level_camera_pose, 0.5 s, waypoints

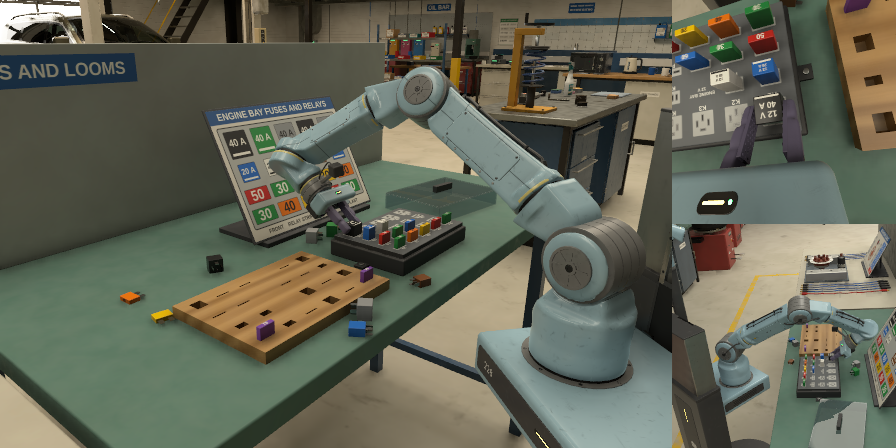R 22 366 1047, 61 62 -50, -63 0 -78, 29. Base. Camera 429, 0 33 95, 100 0 0
R506591512561562450437500422029 B500500500

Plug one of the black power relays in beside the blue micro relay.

R504588512561562451437501422035
